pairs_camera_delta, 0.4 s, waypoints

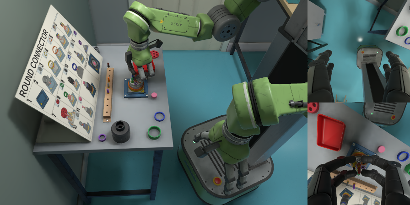R -54 -104 911, -4 58 81, 54 69 -47, 9, tips 18 -13 131, 18 12 130, -18 13 131, -18 -12 130. L 162 148 608, -4 58 81, -40 -75 52, 126, tips 18 74 147, 18 -74 147, -18 -74 147, -18 74 147. Base. Camera 749, 4 -58 -81

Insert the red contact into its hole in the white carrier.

R: position x=+1 y=-10 z=-15 rotation rx=+0.0 ry=+0.1 rz=-0.1 grip=+4 thumb thumb_x=+0 thumb_y=-1 thumb_z=+0 index index_x=+0 index_y=+3 index_z=+0 middle middle_x=+0 middle_y=+3 middle_z=+1 ring ring_x=+0 ring_y=-3 ring_z=+1 | L: position x=+0 y=+0 z=+0 | base forward=+0 left=+0 turn_left=+0.0
